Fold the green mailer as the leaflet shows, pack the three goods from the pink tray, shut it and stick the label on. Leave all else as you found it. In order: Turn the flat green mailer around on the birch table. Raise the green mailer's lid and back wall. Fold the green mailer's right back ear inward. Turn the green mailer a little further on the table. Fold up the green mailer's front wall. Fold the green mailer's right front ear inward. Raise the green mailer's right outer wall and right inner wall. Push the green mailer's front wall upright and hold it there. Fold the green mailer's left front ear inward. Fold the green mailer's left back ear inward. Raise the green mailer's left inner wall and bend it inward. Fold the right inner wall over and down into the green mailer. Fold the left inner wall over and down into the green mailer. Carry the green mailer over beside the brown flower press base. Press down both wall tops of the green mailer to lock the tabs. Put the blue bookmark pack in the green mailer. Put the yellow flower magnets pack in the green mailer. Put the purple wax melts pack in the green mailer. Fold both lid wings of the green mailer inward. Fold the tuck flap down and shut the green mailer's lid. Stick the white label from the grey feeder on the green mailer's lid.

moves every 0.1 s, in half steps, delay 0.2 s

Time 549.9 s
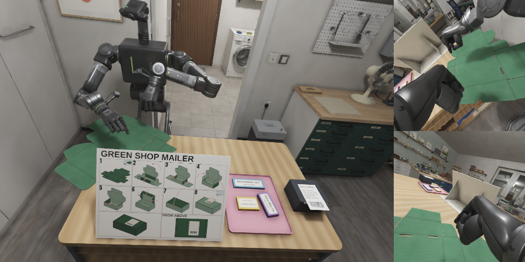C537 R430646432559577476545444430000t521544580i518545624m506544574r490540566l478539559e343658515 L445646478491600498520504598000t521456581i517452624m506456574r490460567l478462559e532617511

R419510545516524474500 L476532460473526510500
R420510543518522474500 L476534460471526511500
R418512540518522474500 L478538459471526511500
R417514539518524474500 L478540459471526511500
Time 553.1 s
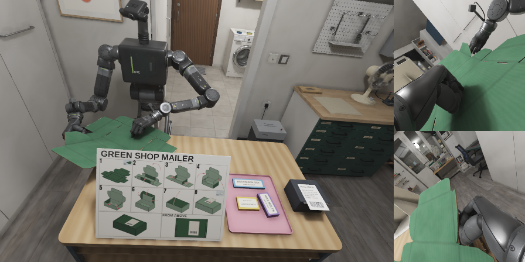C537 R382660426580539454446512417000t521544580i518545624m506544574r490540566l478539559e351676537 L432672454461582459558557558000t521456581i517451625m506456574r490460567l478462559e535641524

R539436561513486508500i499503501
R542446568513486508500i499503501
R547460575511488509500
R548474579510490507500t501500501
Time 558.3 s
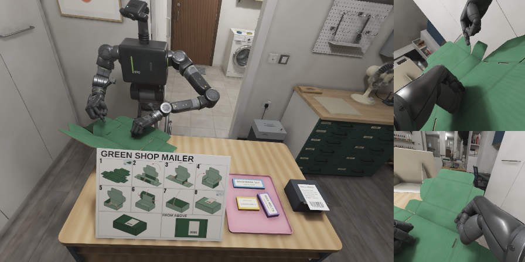C537 R397650456545579459470471409000t521544580i518547624m506544574r490540566l478539559e345676540 L433671455460582458557558558000t521456581i520452625m506456574r490460567l478462559e535642525

R507516530490464510500
R507520527490464510500
R506522525490464510500 Li500512495
R505524524490464510500
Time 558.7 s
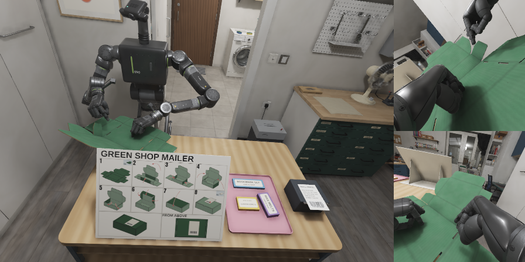C537 R399653462549580465496463407000t521544580i518547624m506544574r490540566l478539559e334674547 L433671455460582458557558558000t521456581i520453625m506456574r490460567l478462559e535642525

R505526524490464510500
R505526524490464510500
R503524525490464510500 Li499511495
R500522527490464510500 Li499510496
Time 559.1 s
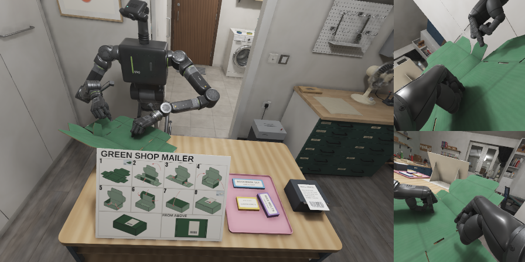C537 R401658468551582472522456413000t521544580i518547624m506544574r490540566l478539559e322668552 L433671455460582458557558558000t521456581i520453624m506456574r490460567l478462559e535642525

R496520528490464510500
R494516529490464510500
R492512530490464510500
R490510530491464511500 Li500509496
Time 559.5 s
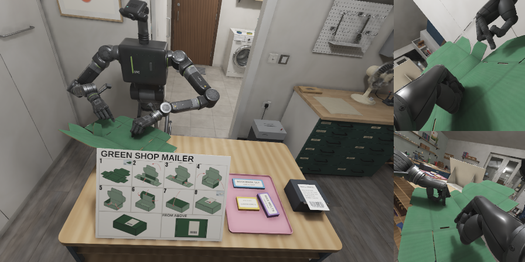C537 R400663474551583479547453425000t521544580i518547624m506544574r490540566l478539559e310658554 L432671455460582459557558558000t521456581i518454624m506456574r490460567l478462559e535642524

R487508529491464511500
R487506529490464510500
R485504531490466510500
R483504535491466511500 Li501509496
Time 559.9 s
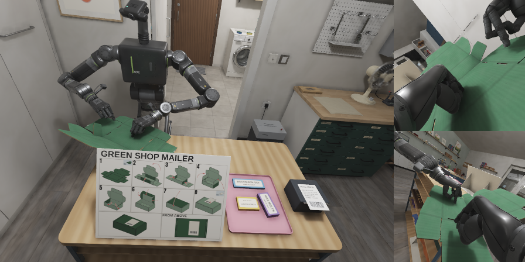C537 R398665481549586485567452443000t521544580i518547624m506544574r490540566l478539559e302647554 L432671455460582459558558558000t521456581i517453624m506456574r490460567l478462559e535642525

R478506541493470508500 L503520500
R469512552496480505500 L502516499
R468526551497490502500 L502514499i501510496
R472542540e480470544 L503510500505502496500i502510496
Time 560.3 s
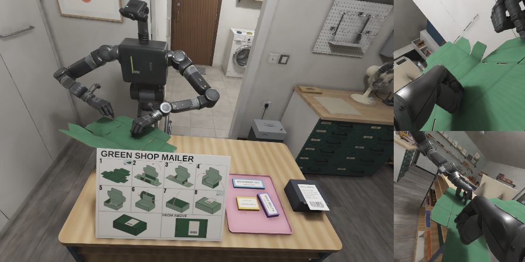C537 R393666489546588490580454463000t521544580i518547624m506544574r490540566l478539559e298641558 L432671455460582459558557558000t521456581i517452624m506456574r490460567l478462559e535642524

R477544517 L503508500505508494500i501509496
R482530493501502502500 L502506499506516491500i501509496e506444471
R481512474500510500500 L500506497506522491500i501508497
R475504466499522498500 L502508499507526490500i501508497
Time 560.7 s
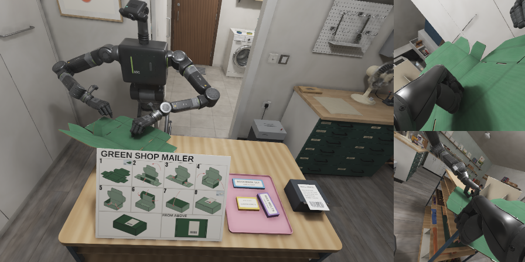C537 R387674496546588490582454465000t521544580i518547624m506544574r490540566l478539559e295638565 L432671455460583462561555557000t521456581i517454624m506456574r490460567l478462559e536636521

R469500461499530498500 L502508499507526490500
R468500456499536498500 L502508499507526490500i500506497
R469500451499538498500 L503508498507526490500i500506497
R471500450499538498500i499503501 L503508498507526490500i500505498
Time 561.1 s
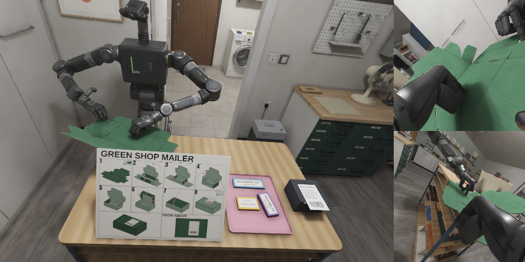C537 R382675489544588483575453453000t521544580i518546624m506544574r490540566l478539559e294635567 L431671455459587472574550546000t521456581i518455624m506456574r490460567l478462559e535616512

R475500449497538500500 L504510495506524488500i499505498
R482498451496536498500i499504501 L504510495508524487500i499504498
R487498458498532497500 L505508496508526487500
R487500462499528498500 L503508498506526488500e434448474
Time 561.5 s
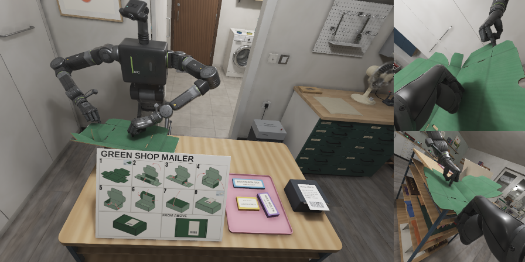C537 R376675478539587470559452435000t521544580i517547624m506544574r490540566l478539559e294634566 L431671455460590482584543533000t521456581i517454624m506456574r490460567l478462559e524594504

R490496473498520501500 L503508498505524489500i500506498e453474483
R495490486498512501500 L503510500506518491500e463484487
R497480500498506501500 L504514502504512492500i500505498e476496490
R497470510i499505502 L504518502i499503499e490510493
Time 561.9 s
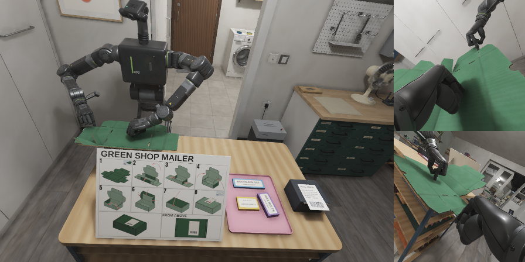C537 R373675471534586463546450427000t521544580i518546624m506544574r490540566l478539559e299646569 L431671454464593492591537518000t521456580i518455624m506456574r490460567l478462559e513586500

R499468513i499505502 L504522502i498502499e498520494
R501476512i499505501 L504524502i498502499e506520498
R501486504i499500500
R500494500502500499500i500498500 L504526502i498502499
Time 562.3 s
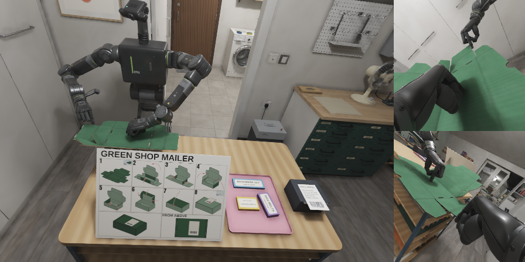C537 R372669473533586462545450426000t521544580i517550625m506544574r490540566l478539559e298643570 L431671454465594494592535515000t521456581i517454624m506456574r490460567l478462559e513587500

Li498502499
hold
Li498501499
Ri500499500
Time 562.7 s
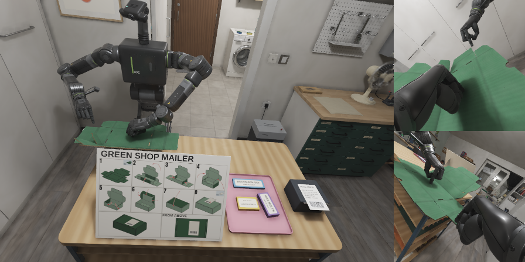C537 R372668473534586462545450426000t521544580i517548624m506544574r490540566l478539559e297643570 L432671454465594494592535515000t521456581i517454624m506456574r490460567l478462559e514587500

hold
R502500496i500499500 Li497500500
hold
R503500498
R503500498
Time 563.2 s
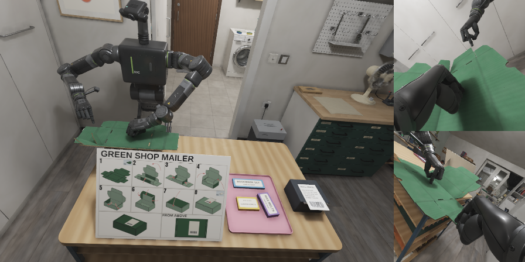C537 R372668473534586462545450426000t521544580i517547624m506544574r490540566l478539559e297643570 L431671454465594494592535515000t521456581i517454624m506456574r490460567l478462559e514587500

Li497500499
Re498492497
Re486470491 L501526502
Re478450484 L501526502i497500499
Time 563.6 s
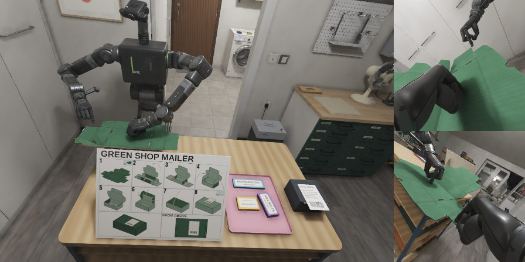C537 R372668473534586462545450426000t521544580i517547624m506544574r490540566l478539559e297643570 L432671454465594494592535515000t521456581i517453624m506456574r490460567l478462559e514587500

Re476444480
Re480448480 Li498501499
Re484454482
Re487458482 Li498502500
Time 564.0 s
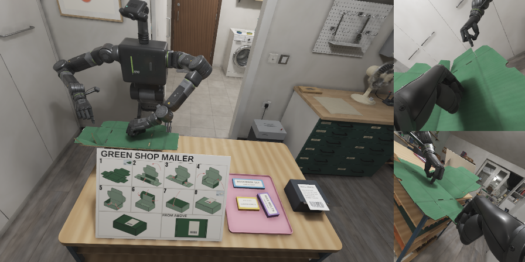C537 R372668473534586462545450426000t521544580i517547624m506544574r490540566l478539559e293633566 L431671454465594494592535515000t521456581i517452623m506456574r490460567l478462559e513587500

Re491464484
Re492468486
Re493470488 Li498502499
Re495474486 Li498503499
